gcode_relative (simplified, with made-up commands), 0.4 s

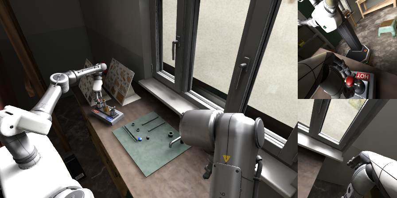R 455 -480 1224, 0 1 -100, 88 -48 0, 104, tips 9 -10 133, 25 112 135, 7 113 135, -11 113 131. L 584 562 912, -1 1 -100, 65 76 0, 34, tips 14 -25 134, 25 -75 136, 7 -76 135, -11 -44 71. Base. Camera 101 -566 1690, 55 61 -57, 71 -70 -5

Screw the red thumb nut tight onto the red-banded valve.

T1 G91 G1 X-0.2 Y0.5 Z0.3
T2 G91 G1 X-0.2 Y-0.5 Z0.1 A-0.1 B-0.4 C44.2 S34.1
